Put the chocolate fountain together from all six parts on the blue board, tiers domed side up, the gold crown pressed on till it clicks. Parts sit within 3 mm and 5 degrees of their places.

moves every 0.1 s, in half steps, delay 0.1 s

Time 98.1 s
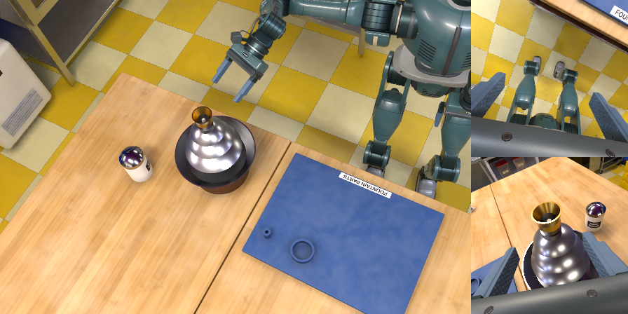C561 R455793459434550444435500576083e495807552 L617825436500600500404500529110e687789421

hold
hold
hold
hold
hold
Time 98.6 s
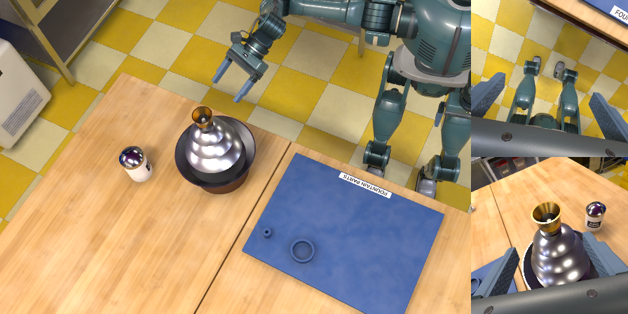C561 R455793459434550444435500576083e495807552 L617825436500600500404500529110e687789421

done
